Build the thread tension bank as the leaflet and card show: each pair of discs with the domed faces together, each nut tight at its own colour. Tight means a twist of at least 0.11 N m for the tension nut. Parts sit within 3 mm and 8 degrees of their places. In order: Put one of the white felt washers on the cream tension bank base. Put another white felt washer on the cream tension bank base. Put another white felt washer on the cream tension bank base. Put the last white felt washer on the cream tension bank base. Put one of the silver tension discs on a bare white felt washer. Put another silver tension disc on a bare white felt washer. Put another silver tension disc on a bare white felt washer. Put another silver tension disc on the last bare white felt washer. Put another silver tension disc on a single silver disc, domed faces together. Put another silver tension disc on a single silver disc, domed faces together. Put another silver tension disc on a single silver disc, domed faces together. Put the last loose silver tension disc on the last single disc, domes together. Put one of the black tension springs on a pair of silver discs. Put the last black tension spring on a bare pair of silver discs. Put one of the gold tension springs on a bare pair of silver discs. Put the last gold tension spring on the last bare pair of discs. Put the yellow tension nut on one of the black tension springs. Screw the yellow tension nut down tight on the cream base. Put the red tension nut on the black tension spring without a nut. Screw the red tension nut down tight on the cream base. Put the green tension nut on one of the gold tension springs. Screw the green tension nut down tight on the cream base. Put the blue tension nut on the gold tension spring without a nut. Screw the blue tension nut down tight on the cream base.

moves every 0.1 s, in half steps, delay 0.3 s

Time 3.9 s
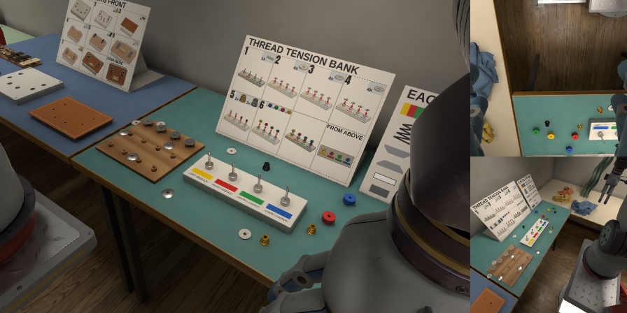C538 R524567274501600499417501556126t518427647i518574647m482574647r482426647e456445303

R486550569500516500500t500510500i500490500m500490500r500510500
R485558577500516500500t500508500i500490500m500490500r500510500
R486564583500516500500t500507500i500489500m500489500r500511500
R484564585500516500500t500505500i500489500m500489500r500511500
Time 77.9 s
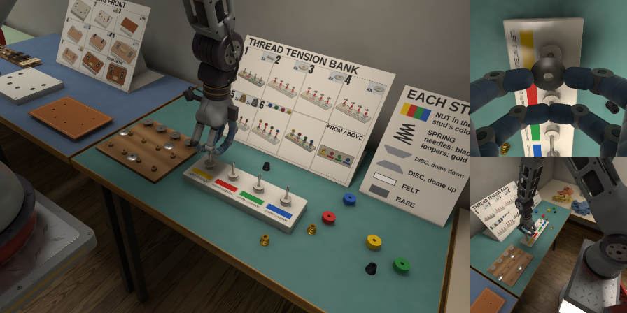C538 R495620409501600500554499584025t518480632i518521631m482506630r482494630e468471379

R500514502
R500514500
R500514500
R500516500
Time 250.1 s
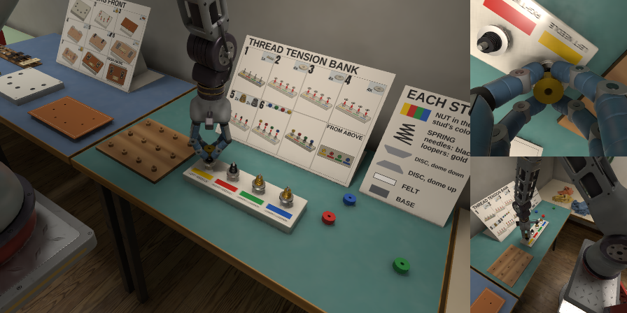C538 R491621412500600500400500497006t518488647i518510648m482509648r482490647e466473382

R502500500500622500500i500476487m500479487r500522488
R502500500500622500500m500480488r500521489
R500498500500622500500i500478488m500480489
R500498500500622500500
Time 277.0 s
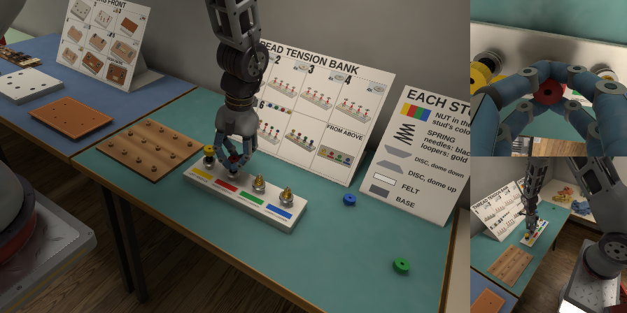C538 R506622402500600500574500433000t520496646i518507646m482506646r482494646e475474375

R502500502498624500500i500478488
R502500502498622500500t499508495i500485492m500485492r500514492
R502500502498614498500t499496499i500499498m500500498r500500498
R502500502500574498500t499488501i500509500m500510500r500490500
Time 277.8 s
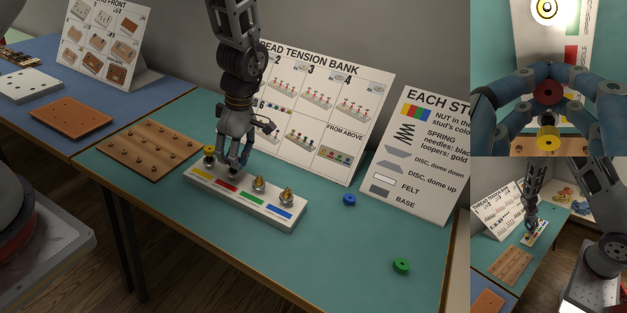C538 R506622402500600500444500417006t519489646i518511645m482510646r482490645e475474375

R500500500500450500500t500501500i500499500m500499500r500501500
R500500500500406502500m500498500
R498500500500382502500
R500500500502378500500
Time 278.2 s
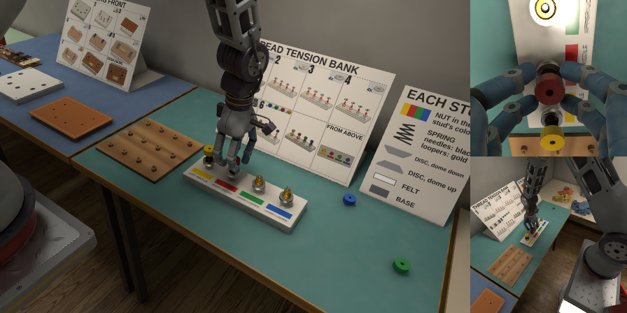C538 R506622402500600500456500410020t518482647i518518647m482519646r482482647e475474375

R500500500502378500500
R500500500500378500500
R500500500500376500500
R500500500502376500500
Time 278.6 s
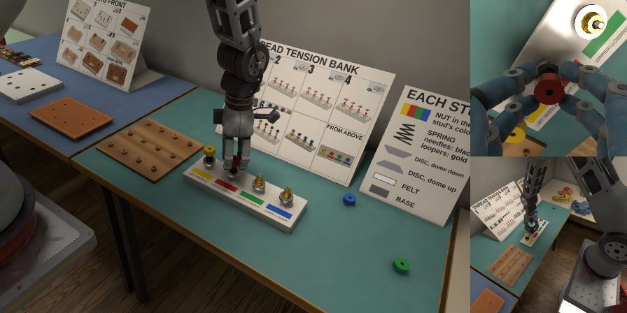C538 R506621402500600500530500404019t519483647i518518647m482517646r482483647e475474375

R500500500502378500500
R500500500500378500500
R500500500500378500500
R500500500500378502500
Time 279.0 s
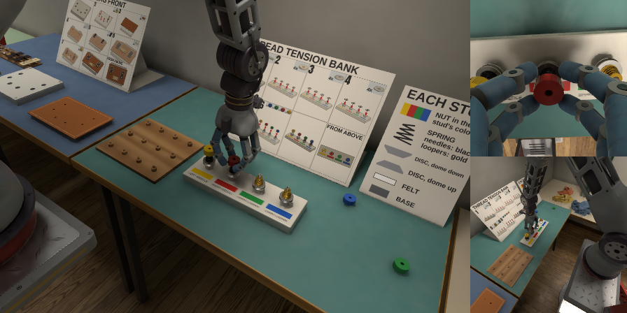C538 R506622402500600500593500463019t519483647i518517647m482517646r482483647e475474375

R500500500500378502500
R500500500502376500500
R500500500502376500500
R500500500500378500500
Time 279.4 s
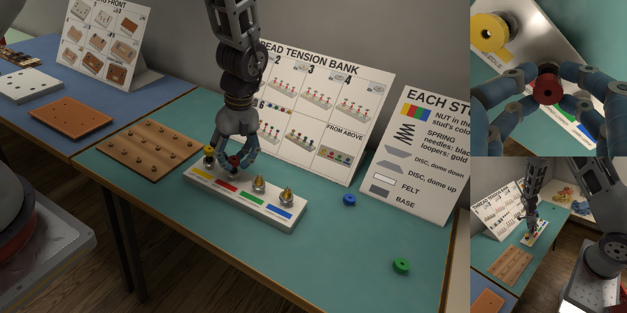C538 R506621402500600500587500549019t519483647i518517647m482517646r482483647e475474375

R500500500500378500500
R500500500500378500500
R500500500500378500500
R500500500500376502500
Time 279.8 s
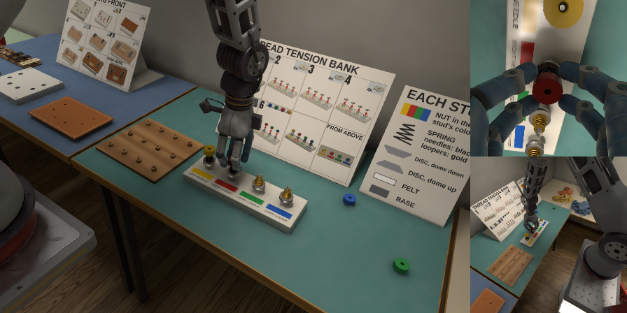C538 R506622402500600500516500599019t519483647i518517647m482517646r482483647e475474375

R500500500500376502500
R500500500502378500500
R500500500502378500500
R500498500500378500500t500503500i500498500m500499500r500502500
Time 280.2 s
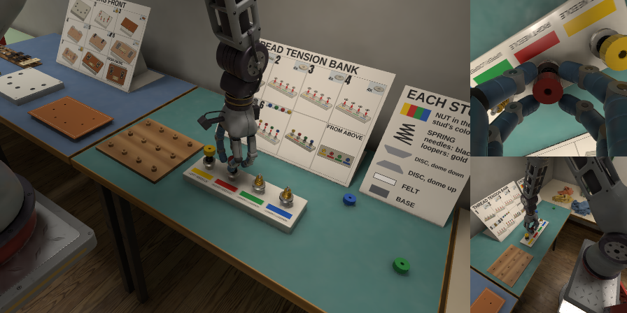C538 R506621402500600500425500566019t519483647i518517647m482517646r482483647e475474375

R500500500500376500500t500506500i500494500m500495500r500505500
R500500500502384500500t500506500r500505500
R500500500500428500500t500506500i500494500m500495500r500505500
R500500500500472500500t500506500i500494500m500495500r500505500
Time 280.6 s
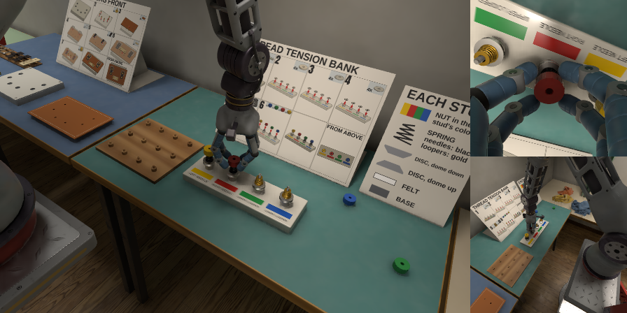C538 R506621402500600500400500495016t519484647i518517647m482517646r482483647e475474375

Rt500506500i500494500m500495500r500505500
Rt500506499i500499499m500495500r500505500
R500500500500510500500m500494500r500500499
R500502500500550500500i500495498m500498499r500502499
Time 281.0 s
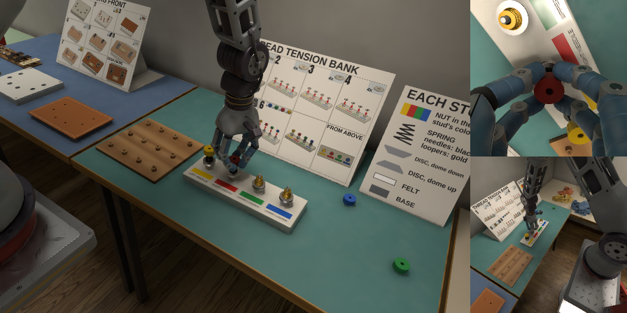C538 R506621402500600500412500452004t519491648i518511648m482511647r482489647e475474375

R500502500498594500500t500509496i500486495m500489495r500511495
R500502500498618500500t499514493i500479491m500483491r500519492
R500502502500622500500t499518490i500474486m500477487r500524487
R500500500500624500500i500476487r500521489
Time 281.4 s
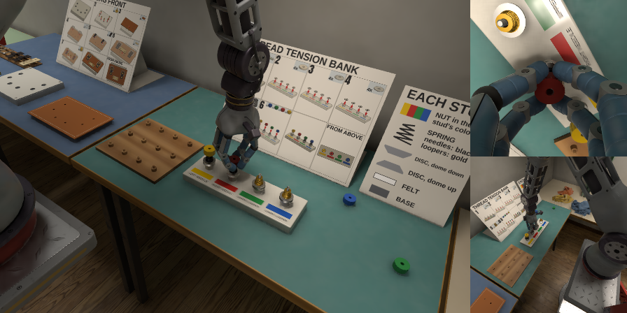C538 R506621402500600500401500485000t519494647i518509647m482509647r482491646e476474375

R500500502498624500500
R502498500498622500500t499512494
R500498500500622498500
R500498500500622498500
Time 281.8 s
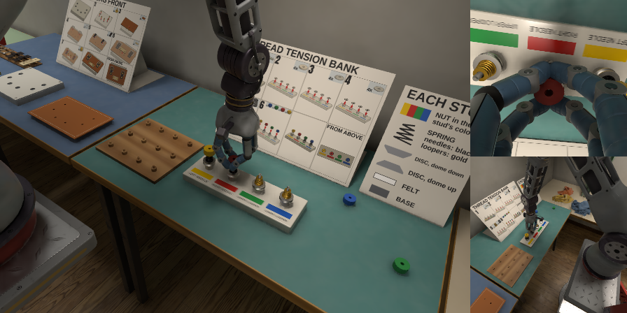C538 R506622402499600500427500568000t520499645i518506646m482506645r482495645e476474375

R500500500498622500500
R500500500498624502500i500477488m500479489
R500500500500624500500
R500500500500624500500t498512493r500521489
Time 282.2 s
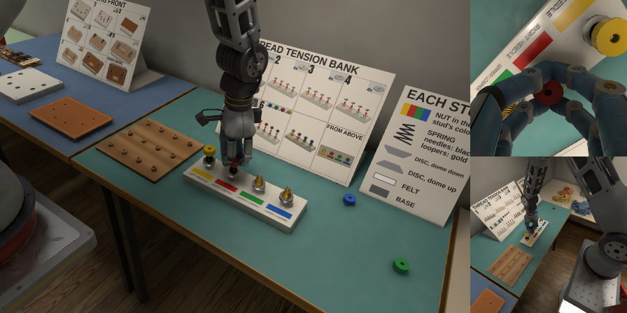C538 R506622402500600500506500600000t520500645i518506646m482506645r482494645e475474375

R500500500500622500500
R500500500498622500500
R500500502498622500500
R500500502498624500500
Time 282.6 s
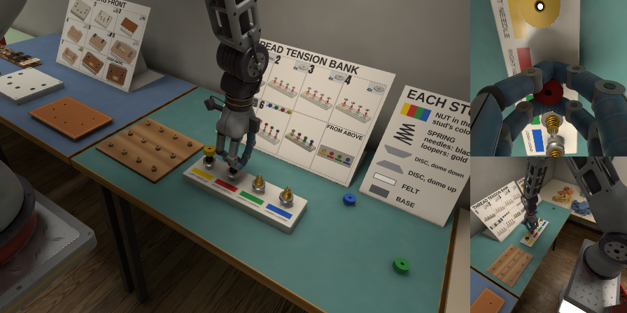C538 R506622402500600500582500557000t520500645i518506647m482506646r482494646e476474375

R500500502500624498500
R500500502500622498500
R500500502500622500500
R500500502498624500500
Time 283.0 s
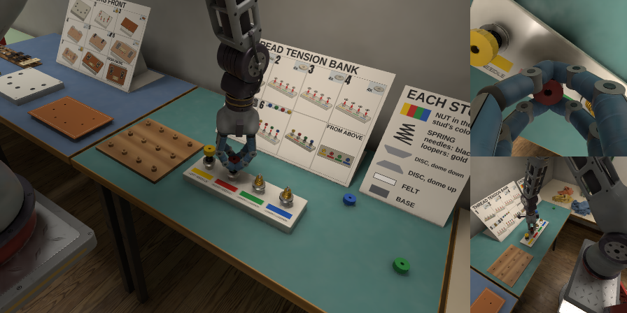C538 R506622402500600500599500483000t520500645i518507647m482506646r482494646e475474375

R502500502498624500500
R502500502500622500500
R502500502500622500500r500520489
R502500502500624500500t499505497i500484491m500486493r500513493
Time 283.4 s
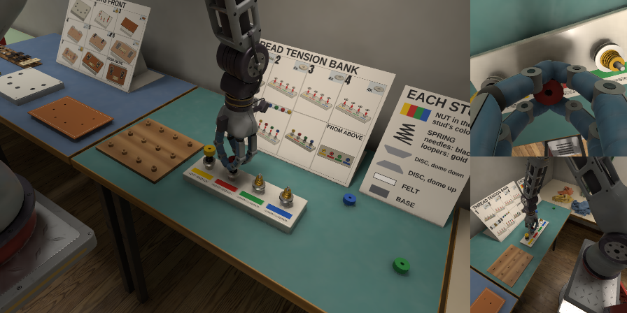C538 R506622402500600499548499413000t520500644i518507647m482506646r482495646e475474375

R502500502498616500500t499493500i500498497m500500498r500499498
R502500502500574498500t499484502i500509500m500509501r500490501
R502500502500528498500t499483503i500512501m500511501r500488502
Rt498484503i500512501m500511502r500487502
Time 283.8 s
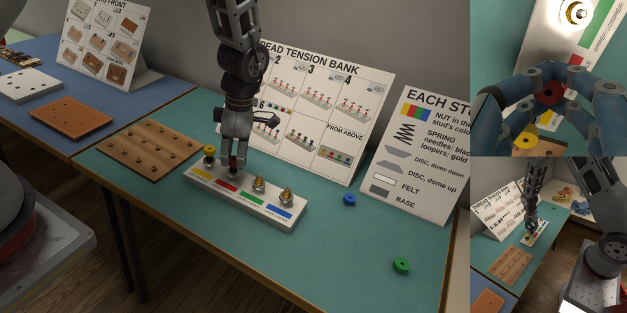C538 R506622402499600500463500407000t520500644i518506646m482507646r482494646e476474375

Rt499494501i500509501m500508501r500493501
R500500500500492500500t499500500i500502500m500502500r500499500
R500500500500452500500i500499500m500499500
R500500500500410502500i500497500
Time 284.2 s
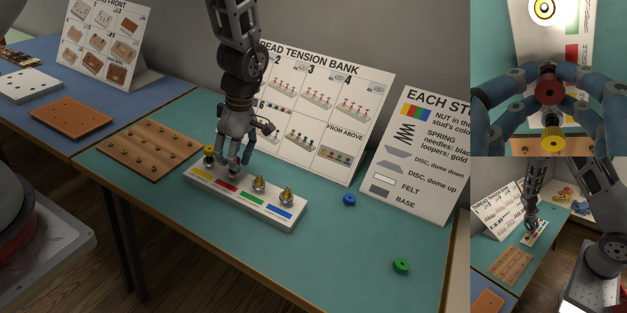C538 R506622402500600500443500418020t519481647i518518647m482517647r482482647e476474375

R498500500500388502500r500501500
R500500500502384500500
R500498500502384500500
R500498500502384500500
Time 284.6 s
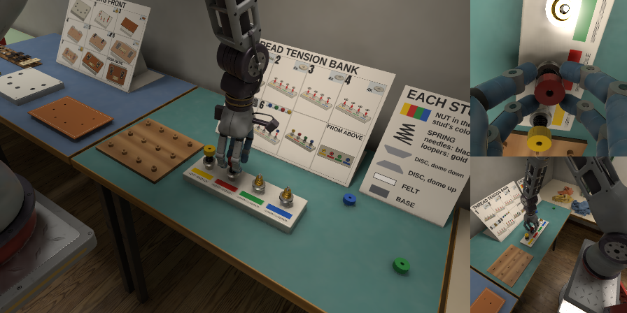C538 R506622402500600499483499401019t518483647i518518647m482518647r482482647e476474375

R500500500500384500500
R500500500500384500500
R500500500500384500500
R500500500502384500500
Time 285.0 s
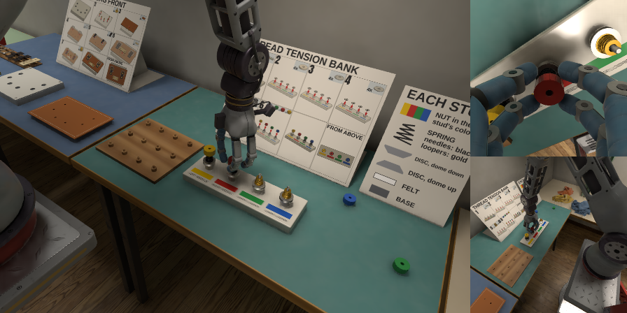C538 R506622402500600500563500422018t518483647i518517647m482517647r482483647e475474375

R500500500502384502500
R500500500500384502500
R500500500500384500500
R500500500502382500500
